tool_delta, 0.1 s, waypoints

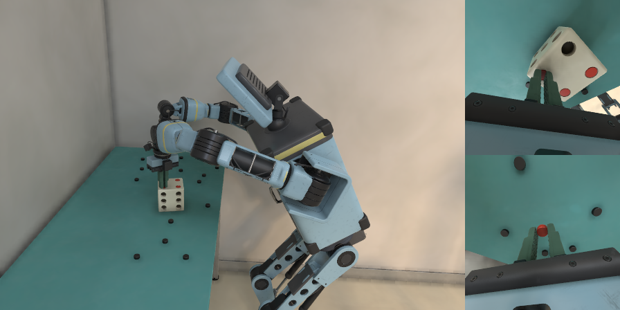R -297 700 1702, -2 100 0, -75 -1 -66, 19. L -237 674 1277, -1 100 -1, 78 1 62, 7. Base. Camera 786, 2 39 92, 100 -5 0

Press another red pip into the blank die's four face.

R542529485500501499491 L500500511500500499502 B500500500
